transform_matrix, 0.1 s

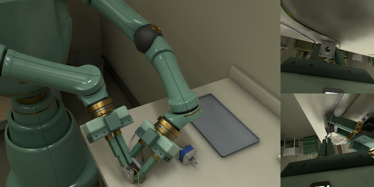R 643 148 81, 75 12 -64, -17 99 -1, 4. L 637 172 24, 13 -77 -62, 99 17 0, 42. Camera 1064 -27 661, -69 35 -63, 45 89 1
right matrix: -0.634 -0.169 0.755 0.643 -0.116 0.986 0.124 0.148 -0.765 -0.009 -0.644 0.081; gripper: 0.004
left matrix: -0.102 0.986 0.134 0.637 0.610 0.169 -0.774 0.172 -0.786 0.003 -0.619 0.024; gripper: 0.042

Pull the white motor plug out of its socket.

right matrix: -0.634 -0.169 0.755 0.643 -0.116 0.986 0.123 0.148 -0.765 -0.009 -0.644 0.080; gripper: 0.000
left matrix: -0.099 0.986 0.134 0.631 0.608 0.166 -0.776 0.206 -0.788 0.005 -0.616 0.038; gripper: 0.031
